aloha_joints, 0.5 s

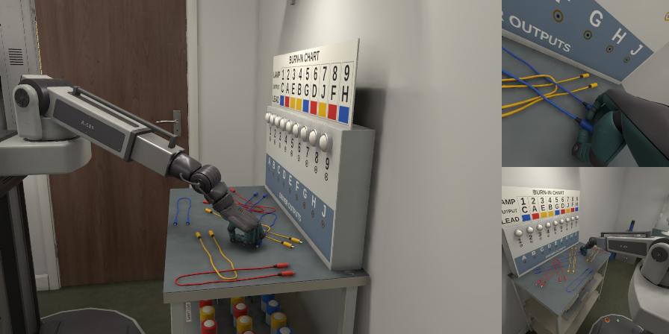R joints 34 69 102 11 -33 -9, 611 -336 -4, 5 8 -100, 85 -52 0, 6, tips 18 30 104, 18 65 104, 6 37 87, -9 32 78, -18 32 71. Torso joints 700. Base. Camera 357 -1294 469, 26 94 -23, 97 -26 2
[0.599, 1.206, 0.102, 0.198, -0.568, -0.150, 0.07, 0.018, 0.030, 0.104, 0.018, 0.065, 0.104, 0.006, 0.037, 0.087, -0.009, 0.032, 0.078, -0.018, 0.032, 0.071, 0.700, 0.000, 0.000, 0.000]

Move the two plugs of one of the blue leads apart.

[0.598, 1.195, 0.105, 0.197, -0.559, -0.151, 0.00, 0.020, 0.050, 0.094, 0.022, 0.046, 0.094, 0.006, 0.033, 0.080, -0.008, 0.030, 0.072, -0.016, 0.031, 0.064, 0.700, 0.000, 0.000, 0.000]
